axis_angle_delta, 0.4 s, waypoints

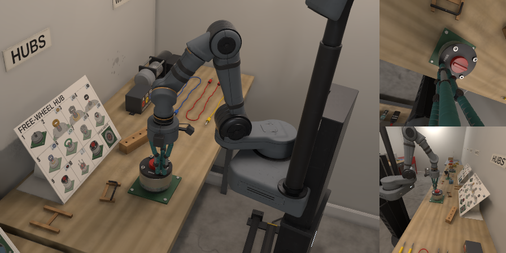R 365 228 113, 0 0 -100, 99 -16 0, 10. Base. Camera -206 1168 1013, 38 -75 -55, -87 -49 7

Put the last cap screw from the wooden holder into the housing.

position: 0.0 0.0 -0.2; rotation: 0.00 0.00 -1.00 51.3; gripper: 0.3
base: 0.0 0.0 0.0
